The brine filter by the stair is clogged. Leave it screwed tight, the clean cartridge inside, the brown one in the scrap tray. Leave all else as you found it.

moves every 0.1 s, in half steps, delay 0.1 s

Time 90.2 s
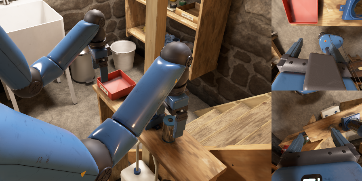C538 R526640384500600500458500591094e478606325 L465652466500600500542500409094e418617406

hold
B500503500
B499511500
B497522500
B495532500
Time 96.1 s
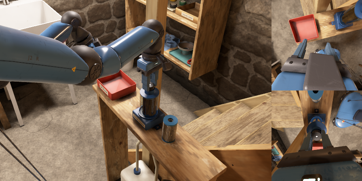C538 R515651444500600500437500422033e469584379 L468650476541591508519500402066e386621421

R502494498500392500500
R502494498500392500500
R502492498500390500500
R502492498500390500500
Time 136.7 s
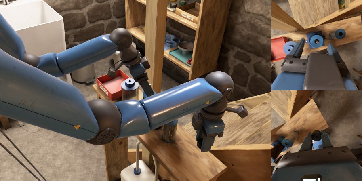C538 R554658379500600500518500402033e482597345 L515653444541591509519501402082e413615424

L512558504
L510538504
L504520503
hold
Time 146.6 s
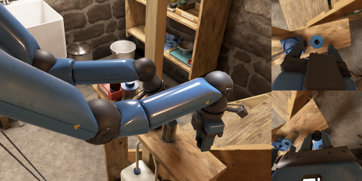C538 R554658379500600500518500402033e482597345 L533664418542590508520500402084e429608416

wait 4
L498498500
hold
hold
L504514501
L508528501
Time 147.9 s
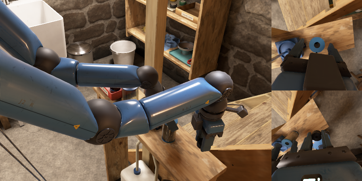C538 R554658380500600500518500402033e482597345 L536672418542591508520500402084e432606416

L504516501
hold
hold
hold
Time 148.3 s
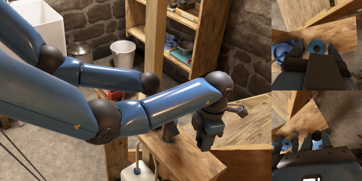C538 R554658380500600500518500402033e482597345 L537677418542591508520500402084e435604416

hold
L500500500500500500461
hold
hold
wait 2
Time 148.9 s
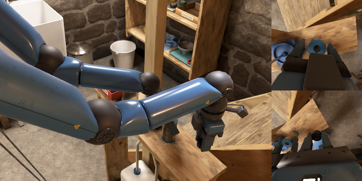C538 R554658380500600500518500402033e482597345 L537677418542591508520500402072e435604416

hold
L500496500
L500484500
L500466500
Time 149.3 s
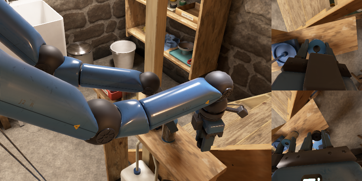C538 R554658380500600500518500402033e482597345 L537677418542590508519500402054e435604416

L498438500
L498412500
L498398500
L500392500
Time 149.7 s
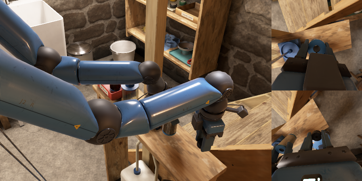C538 R554658380500600500518500402033e482597345 L537664419542590508519500402054e432606416

L497394506
L490396514
L479402531
L466412549
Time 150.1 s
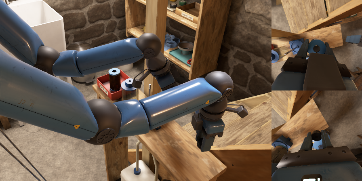C538 R554658379500600500518500402033e482597345 L536641420542590508519500402054e433605417

L453432565
L445450576
L443468578
L447482574
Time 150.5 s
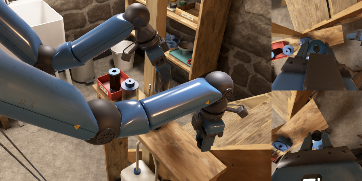C538 R554658379500600500518500402033e482597345 L526625433542590508519499402054e430607422

L463504551
L484518524
L495516505
hold
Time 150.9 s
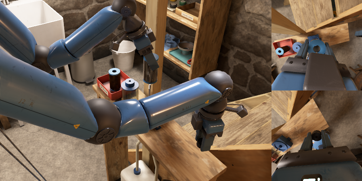C538 R554658380500600500518500402033e482597345 L518625444542590508520499402054e424610426

hold
hold
L500512502
L500528502
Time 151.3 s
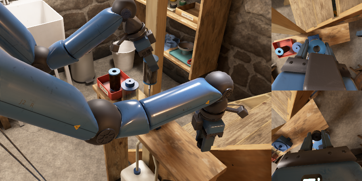C538 R554658379500600500518500402033e482597345 L518626444542591508520500402054e424610426

L500548500
L498564498
L498576498
L498578500
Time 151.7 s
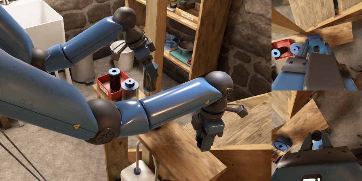C538 R554658380500600500518500402033e482597345 L518636444542591508520500402054e420612425

L500578500
L498578500
L498568500
L498554500
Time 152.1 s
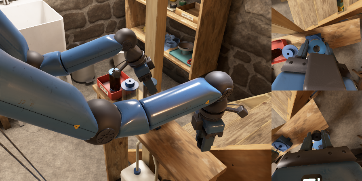C538 R554658380500600500518500402033e482597345 L518654444542591508520500402054e416614424

L500542500
L500532500
L498524500
L498520500
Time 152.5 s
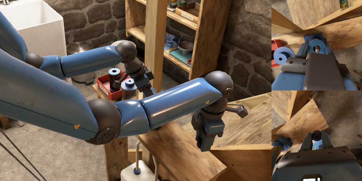C538 R554658380500600500518500402033e482597345 L518664444542591508520500402054e415614424

L498512500
hold
hold
L500502500500500500526
hold
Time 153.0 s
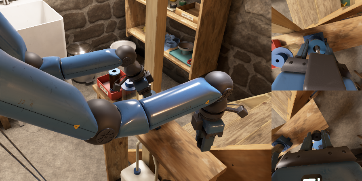C538 R554658379500600500518500402033e482597345 L518667444542590508520500402054e415615424

hold
hold
hold
hold
